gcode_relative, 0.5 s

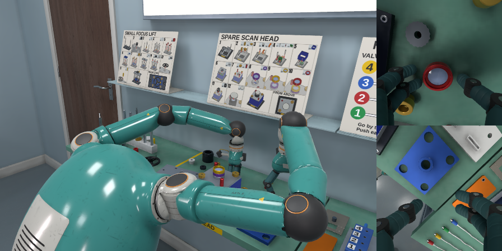R 369 -418 154, 0 0 -100, 71 -71 1, 48, tips 0 -33 145, 12 32 147, -12 32 146. L 549 -147 18, 1 -4 -100, 96 27 0, 55, tips 0 35 145, 12 -41 147, -12 -34 146. Base. Camera -390 -673 651, 72 61 -34, 65 -76 0

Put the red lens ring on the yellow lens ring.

T1 G91 G1 X0.0 Y0.0 Z0.0 A0.0 B0.0 C0.0 S47.8
T2 G91 G1 X-0.9 Y0.7 Z0.3 A1.4 B0.0 C0.0 S52.3
T2 M100 (index) 0.0 8.0 -0.3
